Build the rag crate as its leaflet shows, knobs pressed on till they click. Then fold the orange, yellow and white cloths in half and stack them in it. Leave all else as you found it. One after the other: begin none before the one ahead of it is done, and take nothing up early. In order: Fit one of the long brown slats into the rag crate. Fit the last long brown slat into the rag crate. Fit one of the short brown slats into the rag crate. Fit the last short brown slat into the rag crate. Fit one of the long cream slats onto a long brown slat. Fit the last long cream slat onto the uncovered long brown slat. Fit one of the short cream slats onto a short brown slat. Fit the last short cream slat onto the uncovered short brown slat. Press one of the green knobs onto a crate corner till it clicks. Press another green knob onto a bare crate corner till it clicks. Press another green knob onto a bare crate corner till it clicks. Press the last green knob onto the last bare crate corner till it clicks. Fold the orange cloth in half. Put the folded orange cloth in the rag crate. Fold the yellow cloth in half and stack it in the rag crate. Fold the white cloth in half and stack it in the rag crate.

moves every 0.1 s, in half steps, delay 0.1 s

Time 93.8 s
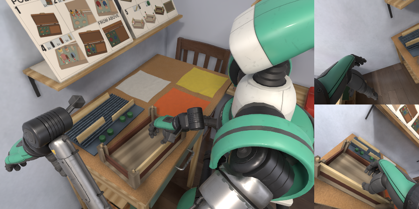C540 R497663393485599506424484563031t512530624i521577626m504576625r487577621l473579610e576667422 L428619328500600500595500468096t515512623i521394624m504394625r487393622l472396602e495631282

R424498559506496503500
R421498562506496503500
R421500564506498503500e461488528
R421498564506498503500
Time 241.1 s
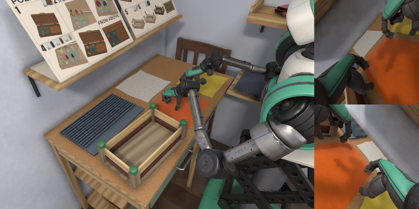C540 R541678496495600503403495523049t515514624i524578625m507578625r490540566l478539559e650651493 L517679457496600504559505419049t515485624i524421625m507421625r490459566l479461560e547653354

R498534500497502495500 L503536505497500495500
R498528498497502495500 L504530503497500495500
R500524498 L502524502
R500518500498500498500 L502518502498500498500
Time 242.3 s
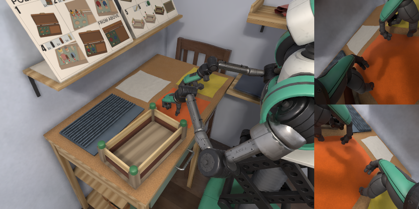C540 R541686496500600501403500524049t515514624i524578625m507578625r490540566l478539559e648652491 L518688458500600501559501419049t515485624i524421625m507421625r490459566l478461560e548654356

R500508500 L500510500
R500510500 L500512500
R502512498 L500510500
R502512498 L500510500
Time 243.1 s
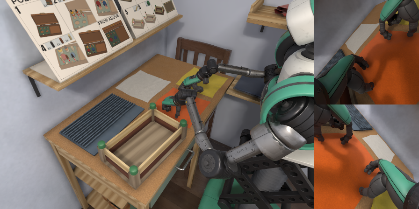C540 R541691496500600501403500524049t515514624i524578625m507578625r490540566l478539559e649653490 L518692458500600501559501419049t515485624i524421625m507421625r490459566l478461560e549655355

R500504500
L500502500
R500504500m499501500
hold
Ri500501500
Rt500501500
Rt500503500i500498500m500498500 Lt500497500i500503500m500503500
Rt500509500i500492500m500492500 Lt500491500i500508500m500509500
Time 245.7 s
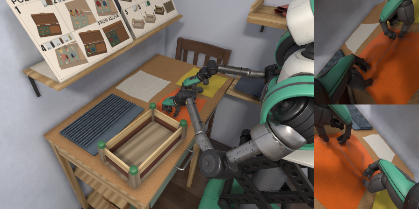C540 R541691496500600501403500524003t515540622i523558624m506557624r490542558l478541552e649653490 L518693458500600501559501419027t515474624i524431626m506434625r490460566l479461560e550655355

Rt500497501i500500501r500500501l500499501 L500498500t500508500i500489499m500491500
Ri500501501r500500502l501499502 L500492500t500515500i499483499m500487500
Rt500497501m500501501r500499503l501499503 L500488500t500515500i499491500
Rr500499503 L500486502t500507500i500498500
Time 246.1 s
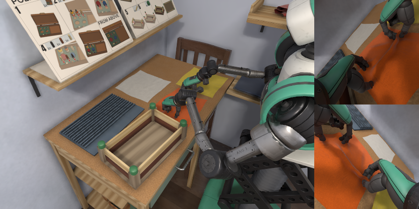C540 R541691496500600501403500524006t515537623i523558625m506558624r490541560l479540554e649653490 L518691458500600501559501419053t515487624i523416625m506422625r490460566l479461560e549655355

Rt500492501i501508500m500507501r500499505l500499504 L500488500t500501500i500503500
Rt500491501i501511501m500508501r500499505l500499504 L500488500t500498500i500503500
Ri501512501r500499503 L500488500t500498500
Rt500494501i501509501m500505501r500500502 L500488502
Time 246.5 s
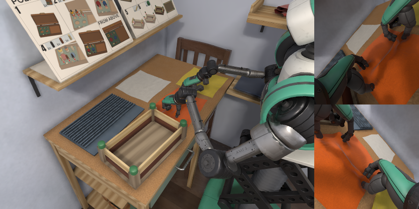C540 R541691496500600501403500524021t515529624i524566625m506565625r490540565l478539559e649653490 L518689458500600501559501419053t515488624i524419625m506420625r490460566l479461560e549655356

Rt500496500m500504500 L500492502
Rt500497500 L500494500
Rt500497500
Ri500502500
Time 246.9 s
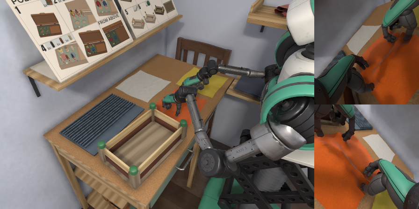C540 R541691496500600501403500524028t515526624i524569625m506568625r490540566l479539559e649653490 L518688458500600501559501419052t515487624i523420625m506420625r490460566l479461560e549654356

Rm500499500
Ri500501500m500498500
Rt500500501i500500501
hold
Rt500501500i500499500 Lt500497500i500503500m500502500
Ri500499500 L498502502t500496500i500502500
L497504504t501483498i500508500m500508499r500500498l500500498
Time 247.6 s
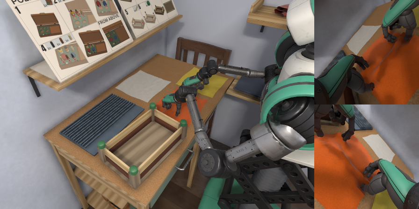C540 R541691496500600501403500524027t515526625i524568625m506566625r490540566l479539559e649653490 L518688458500600501559501419048t515485624i523422625m506421625r490460566l479461560e549654356

Rt500502500i500498500 L497506504498500500500t500497500i500503500m500503500r500501500l501500500
L497508506t501487498i500507499m500507499r500500499l500500499
Ri500498500 L497508506498500498500t499506501i500499500m500498501r500500501l500500501
L497510506498502498500
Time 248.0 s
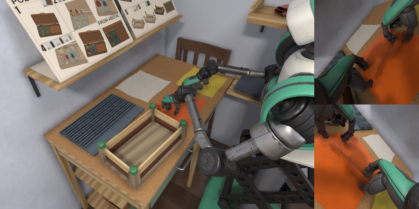C540 R541691496500600501403500524026t515527625i524568626m506566625r490540566l479539559e649653490 L518690459500600499559499419032t516474623i523428625m506428624r490460565l478461559e548654357

Ri500498500 L497508504m500497501
Ri500497500 L497510504498500500500
L500510502
Rt499501499 L500510500
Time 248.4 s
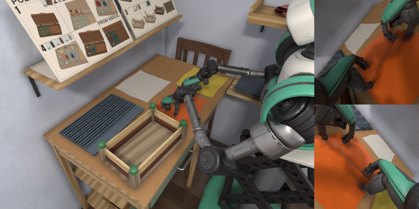C540 R541691496500600501403500524025t515527625i524567626m506566625r490540566l479539559e649653490 L517691460501600498559498419042t515482625i523425625m506424625r490460566l478461559e548654358

Ri499497499 L500508500
Rt500499500
Rt500499500
R500500500500500500500
Rt500501500i500497500m500499500 Lt500497500i500501500m500502500
Rt500504500i500495500m500495500 Lt500493500i500504500m500505500
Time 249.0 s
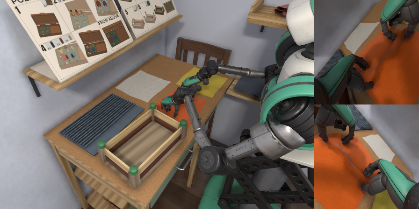C540 R541691496500600501403500524023t515528624i523564625m506566625r490540566l479539559e649653490 L517692460501600498559498419041t515481625i523425625m506425625r490460566l478461559e549654358

Lm500505500
R500502500t500504500i500495500m500495500 Lt500494500i500504500m500505500
Rt500504500i500495500m500495500 Lt500495500i500504500m500505500
Ri500494500m500495500 Lt500496500i500504500m500505500
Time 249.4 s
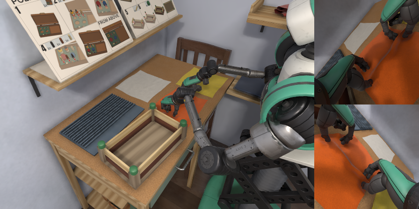C540 R541691496500600501403499524013t515532624i524560626m506560625r490540566l479539559e649653490 L517692460501600498559498419028t515474625i523430625m506431625r490460566l478461559e549654358

Rt500504500i500494499m500495500 Lt500495500i500504500m500505500
Rt500504500i500493499m500495500 Lt500495500i500504500m500505500
Rt500504500i500494499m500495500 Li500504500m500505500
Rt500504500i500495500m500495500 Lt500495500i500504500m500506500
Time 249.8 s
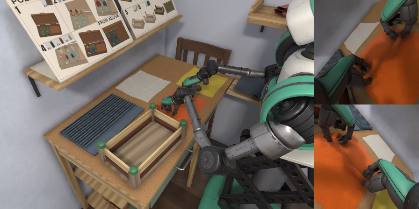C540 R541691496500600501403500524003t515536624i524554626m506554625r490540566l479539559e649653490 L517692460501600498559498419017t515468625i523435625m506437626r490460566l478461559e549654358

Rt500505500i500494500m500495500 Lt500495500i500504500m500506500
Rt500506500i499494499m500494500 Lt500495500i500504501m500506500
Rm500494499 Lt500495499i500504500m500506499
Rt501517495i497492497m499492496r500500499 Lt500495500i500505500m500506500
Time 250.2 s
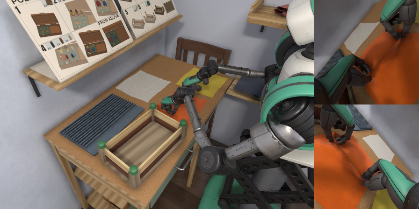C540 R541691496500600501403499524000t515536626i524550626m506551627r490540566l479539559e649653490 L517692460501600498559498419006t515463625i524440626m506444626r490460566l478461559e549654358

Rt504532485i495485493m498484490r500500497l501501498 Lt500495500i500507500m500506500
Rt506544475i492478489m497478485 Lm500505500
Rr500500497l501500497 Lt500494499i500507499m500507499
Rr500500497l500500498 Li500508499
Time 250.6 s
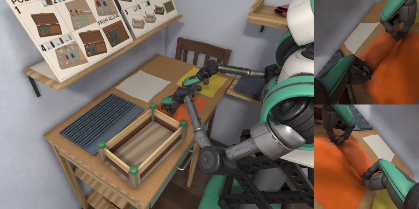C540 R541691496500600501403499524000t515537625i524548625m507551627r490540563l479540557e649653490 L517692460501600499559498419000t515460625i524445626m507448627r490460566l478461559e549654358

Rt506544476l500500498 Lt500496499i500507498m500503498
Rm497477486r500500497l500500498 Lt500497499i499505499m499504498
Rl500501498 Lt501488496i498503498m499508496r500500499l501500499
Rr500501497l500501498 Lt502474489i496509496m498516492r500500497l501500498
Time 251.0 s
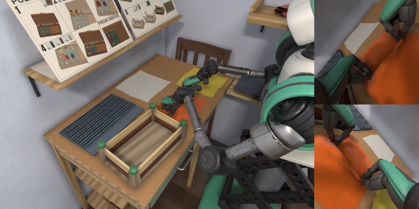C540 R541691496500600501403500524000t515537625i524548625m506551627r490540560l479540554e649653490 L517692460501600498559498419000t515460625i524451625m507448627r490460566l479461559e549654358

Rm497477485r500501497l500501498 Lt505461479i495516492m497522487l501500497
Rl500501498 Lt506459476i495517491m497523486r500500497
Rr500501498l500501498 Lm498521486r500500497l501500497
Lr500500497
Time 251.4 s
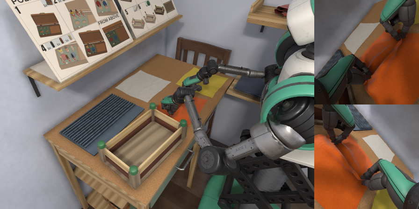C540 R541691496500600501403499524000t515537625i524548625m507551627r490541557l478541552e649653490 L518692460501600498559498419000t515456624i523454624m506452626r490460562l479461556e549654358

Rr500501499 Lr500500497l500500498
Rr500502499 Lr500500497l500500498
Ll500500498
Lr500499498l500499498
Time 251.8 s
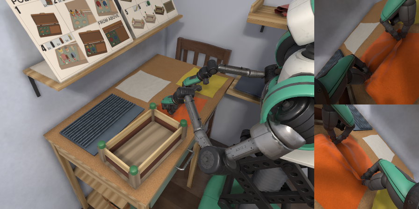C540 R541691496500600501403499524000t515537625i524548625m507551627r490543556l478542551e649653490 L517692460501600498559498419000t515456624i523454624m506451626r490460558l479461553e549654358

hold
Lr500499499l500499499
Lr499499499l500499499
hold
Lr499499499l500499499
Lr500499499
Lr500498499
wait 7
Lt506463478i495513493
L498500500t504478488i498504497m499508493r500501502l500501501
L498498500t501506499i500484502m501483501r500501504l501502505
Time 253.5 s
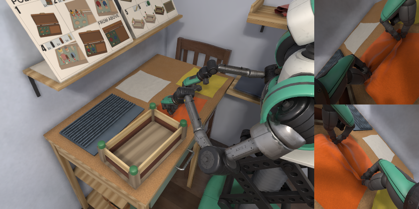C540 R541691496500600501403499524000t515537625i524548625m507551627r490543556l478542551e649653490 L517692460501600498559498419000t515455623i524453624m506451626r490457556l478458551e549654358

L500494502t500529501i500470502m501471500r500504507l500501505
L500492502t500535502i501473502m500474500r500502508l501501507
L500488502t499530501i499474499m499478498r500501505
L500486500t500511500i498483497m499492499r500499503l501501503
